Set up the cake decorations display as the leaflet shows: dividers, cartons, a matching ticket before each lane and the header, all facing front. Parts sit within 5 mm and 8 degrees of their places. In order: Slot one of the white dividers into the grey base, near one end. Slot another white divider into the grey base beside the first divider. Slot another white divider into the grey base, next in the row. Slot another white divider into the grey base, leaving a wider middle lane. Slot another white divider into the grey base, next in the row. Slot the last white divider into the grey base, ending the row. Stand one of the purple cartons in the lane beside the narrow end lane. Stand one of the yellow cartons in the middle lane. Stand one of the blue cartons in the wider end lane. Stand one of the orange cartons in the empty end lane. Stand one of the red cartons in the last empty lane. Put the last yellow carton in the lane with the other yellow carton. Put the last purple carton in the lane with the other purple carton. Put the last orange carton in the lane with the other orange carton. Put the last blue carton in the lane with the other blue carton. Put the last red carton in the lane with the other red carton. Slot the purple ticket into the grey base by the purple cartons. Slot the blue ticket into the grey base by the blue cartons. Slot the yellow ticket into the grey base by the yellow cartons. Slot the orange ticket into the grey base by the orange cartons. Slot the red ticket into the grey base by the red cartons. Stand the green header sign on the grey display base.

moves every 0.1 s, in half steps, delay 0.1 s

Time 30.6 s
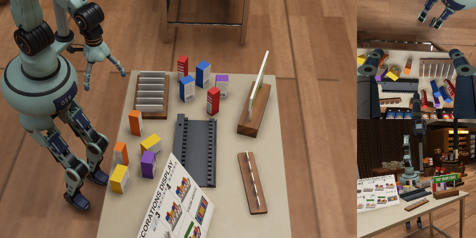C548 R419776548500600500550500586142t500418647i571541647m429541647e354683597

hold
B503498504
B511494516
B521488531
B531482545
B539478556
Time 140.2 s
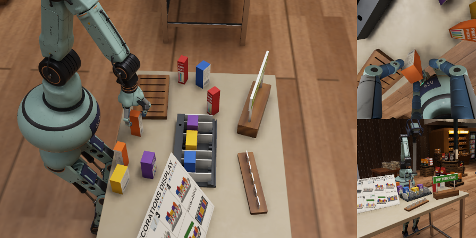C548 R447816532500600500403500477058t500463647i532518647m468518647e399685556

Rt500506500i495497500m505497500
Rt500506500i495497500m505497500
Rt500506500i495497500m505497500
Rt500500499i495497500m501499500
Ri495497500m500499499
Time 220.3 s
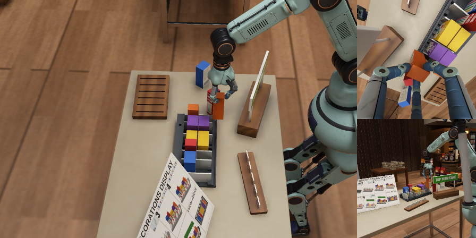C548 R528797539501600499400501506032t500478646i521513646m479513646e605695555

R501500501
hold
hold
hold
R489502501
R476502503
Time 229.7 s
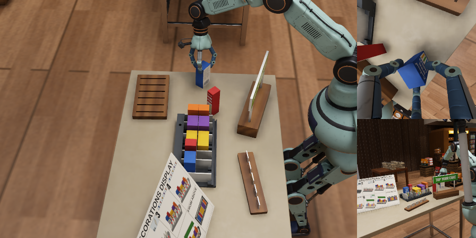C548 R513821608503596471515529595055t500460647i524514646m466520647e580722591

Ri496497500
Ri496497500
Ri496498500
Ri496498500
Ri496498500
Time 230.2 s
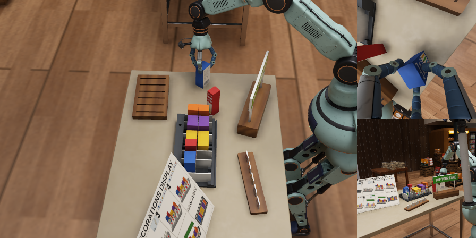C548 R513821608503596471515529595050t500460647i518510646m466520647e580722591

Ri496498500
Rt500503499i498499499m504498499
Rt500507499i494496497m509495498
Rt500511498i490494494m514492496
Rt500510498i489494494
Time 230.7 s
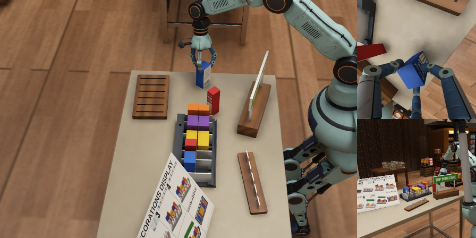C548 R513821608503596471515529595047t500462646i515509646m467519647e580722591

hold
hold
R500492500m511492496
R500482500
R503464497
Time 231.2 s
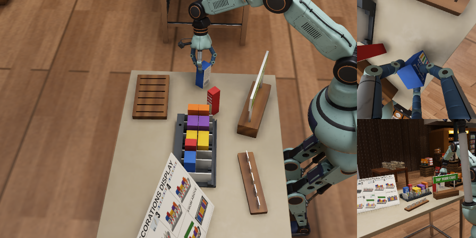C548 R513820608503596471515529595043t500463646i513507645m469519646e581722591

R510446492i492496496
R522424479
R535410467
R545404459
R548404452500496500500t500509497i492497496m510491497
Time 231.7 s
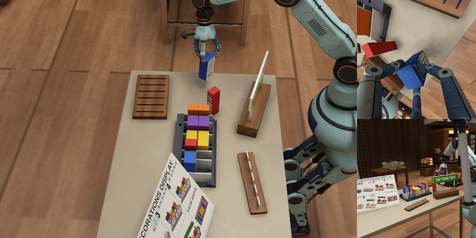C548 R518804604502596471515528595043t500463646i513507645m469519646e588711586

R545414447501486501500
R538430440502474507500
R525454431505450515500
R513480423510428522500
R505494416510414525500
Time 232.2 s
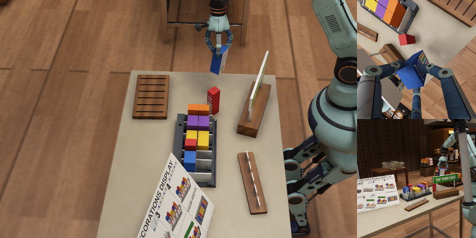C548 R529783586501597476485524596043t500464646i512508645m468519646e606695572

R504498415510408525500
R503498416513408522500
R503498416514408520500
R503500416515408519500
R505500416517408518500i493496497m511490496
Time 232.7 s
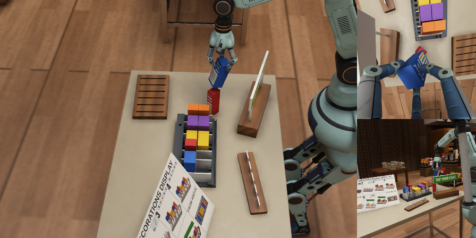C548 R529783563496599487413503550043t500464646i512508645m468519646e613690563

R504498415516406515500
R504498415516406512500
R503500416519406509500
R504500415520406507500
R504500415520408505500
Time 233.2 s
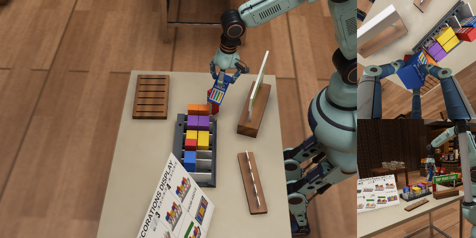C548 R530783542491600498405491470043t500463646i512507645m468518646e616689557

R504500415521408503500
R503500416524406500500
R504500415524406497500
R502500413525408496500
R501502415527408494500
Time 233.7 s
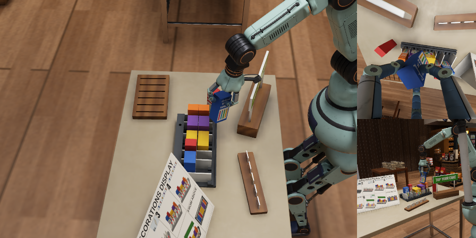C548 R531783517485598511473507404043t500463646i512507645m468518646e612692546

R500506416525414493500
R493514418524424492500
R478534426517448493500i494497497m511490496
R462556428510468495500
R450570433
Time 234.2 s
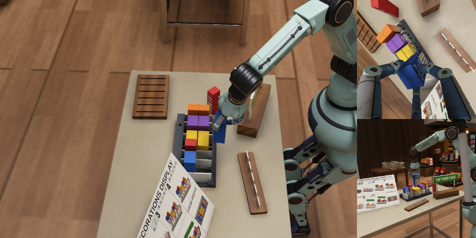C548 R528788495481596521538527412043t500463646i512507645m468518646e602701531

R447570442
R460556458499500501500
R475536474
R487516488
R496506496
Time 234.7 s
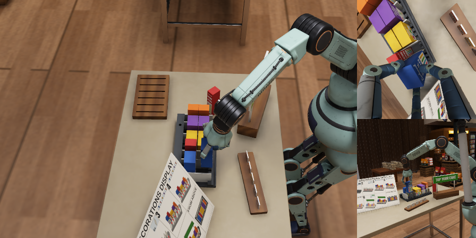C548 R517802483481596521542528413043t500463646i512507645m468518646e592714522

hold
hold
R499502501497498503500
R496506502495496503500
R495512503495496503500
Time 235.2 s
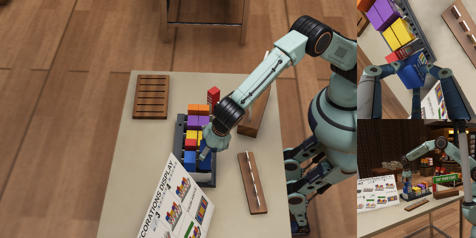C548 R517803483480596520542527413043t500463646i512507645m468518646e593713522

R495516503496498502500
R497518500
R497514497499500501500
R499508499i495497498
hold
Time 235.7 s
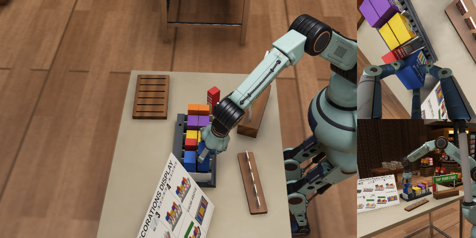C548 R516807483478596517543525413042t500464646i512506645m468518646e592713523

Ri496499499
hold
R499502501
R499494501
R500488500
R500482500
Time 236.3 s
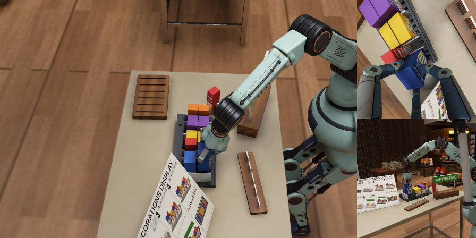C548 R516806483478596517543525413042t500464646i512507645m468518646e592713523

R500482500
R500488500
hold
hold
hold
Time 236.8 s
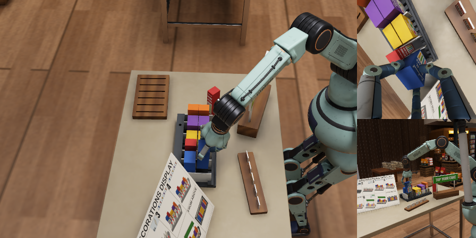C548 R516803483478596517543525413042t500464646i512507645m468518646e593712523

R501502499497500497500
R503504500491502495500
R501510501490502496500
R499514501493502496500
R499516501i495499498m512489495
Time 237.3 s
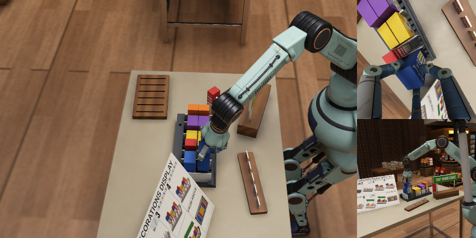C548 R516805483481598511542518411042t500464646i512507645m468518646e592712525

R499514499
R500508500
hold
hold
R500500500
R500502500
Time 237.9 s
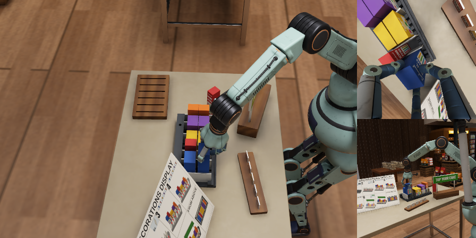C548 R516807483481598511542518411042t500464646i512507645m468518646e592713525

R497508500
R496516499
R493526499
R492532500499500501500
R496532502
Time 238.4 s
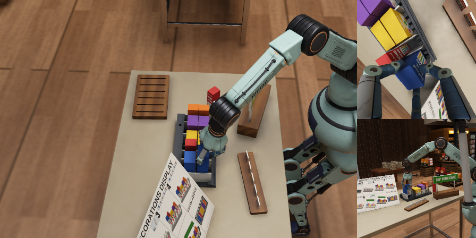C548 R515812483481598511542518411042t500464646i512507645m468518646e589716523

R500528500
R501524499
R503522500
R501516501
R500510500
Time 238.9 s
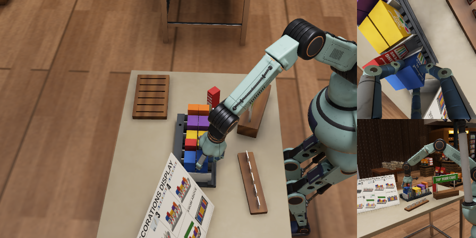C548 R515819483481598510542518411042t500464646i512507645m468518646e588717523

R500504500
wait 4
Rt500504499i497500499m506495498
Rt500500499i499500500m501500500
Rt500498500i502501500m498501500
Rt500496500i504502500m497502500
Rt500491501i514508501m493504500
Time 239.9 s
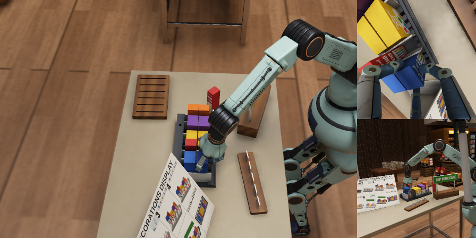C548 R515820483481598510542518411046t500461645i513508645m466520646e588718522

Rt500491501i522513501m492504500
Rt500496501m496502500
Rt500503500i513508500m502499500
hold
hold
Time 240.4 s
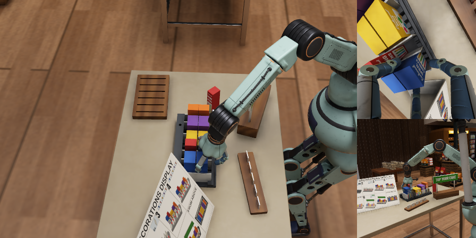C548 R515820483481598510542518411070t500456646i534520646m461522646e588718522

hold
hold
R500494500
R499484501t500504500i496498500m504498500
R500466506
R502452515t500504500m504498500
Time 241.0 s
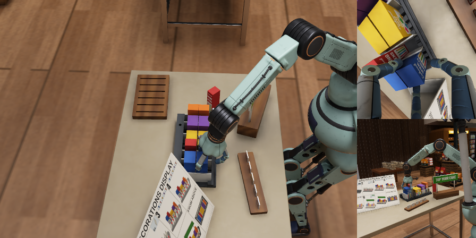C548 R514816483481598510542518411063t500461646i534520646m466520647e589716523

R505452545t500504500i496497500m504497500
R508460575499502499500t500504500m504497500
R511470596499510499500t500502500m502498500
R511480599497520500500t500505499i493496498m507496498
R509488583492544500500t500501500i498499500m502499500
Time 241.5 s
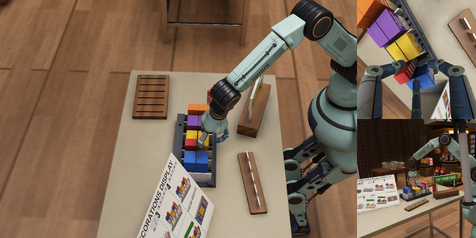C548 R517807501481598510537516409054t500465646i530517646m470517646e594707533

R508494566486568501500t500505499i494497498m507496498
R506498554484582499500t500499501i502502501m498501501
R504500547483590498500
R504500544484592499500t500498501
R504500544486594498500i502501501
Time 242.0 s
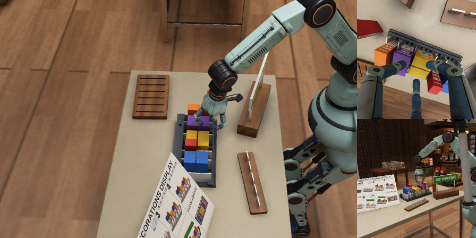C548 R518805517487599507469502405049t500467647i528517646m472516646e597702543

R505500545487596496500m499501500
R504500544487594496500
R504500544490592496500
R504500544491594495500
R504500544494594495500
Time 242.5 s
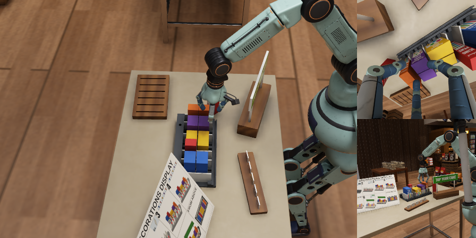C548 R520806529495600503406496466052t500466647i529517647m471517646e596701548

R505500548494588495500
R506500562496572496500
R508500577498554496500
R512500594500530497500
R512500600
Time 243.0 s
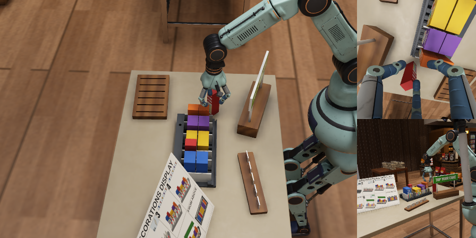C548 R522806547500600500406500533052t500466647i529517647m471517646e597700555

R509500580500500500500
R506500554
R503500524
hold
R500500500
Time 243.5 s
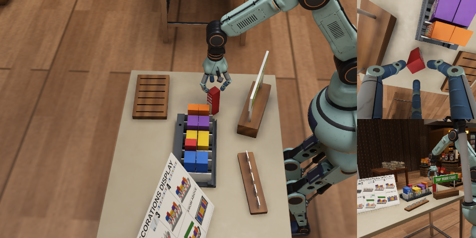C548 R524805563500600500406500534052t500466647i529517647m471517646e599698562

hold
R500502500
R499508501
R499518501500498500500
R499530501
R500536503
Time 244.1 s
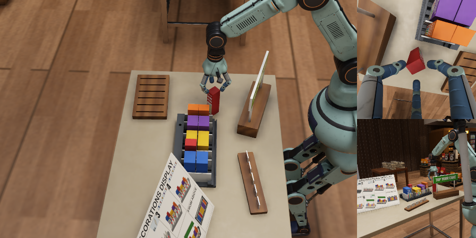C548 R524807563500600500406500534052t500466647i529517647m471517646e598699562

R499528501
R500516500
R500508500
hold
hold
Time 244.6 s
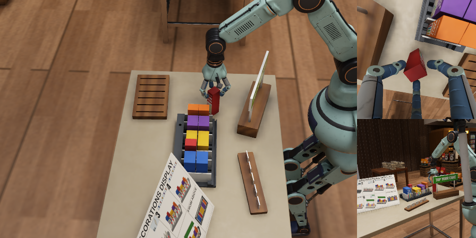C548 R524814563500600500406500533052t500466647i529517647m471517646e595701562

Rt500505500i496497500m504498500
hold
Rt500505500i495497500m504498500
Rt500505500i495497500m504498500
Rt500505500i495497500m504498500
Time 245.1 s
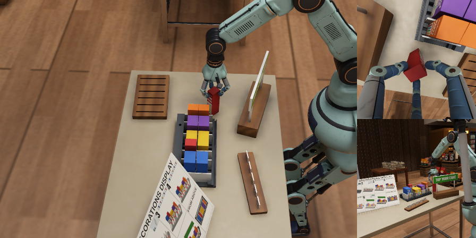C548 R524814563500600500406500533042t500471647i525514647m474515646e595701562

Rt500505500i495497500m504498500
Rt500505500i495497500m504497500
Rt500502499i498499499m502498499
Rt500505497i493496496m507496497
Rt500509496i489494494m511493495
Rt500511496i488493494m513492494
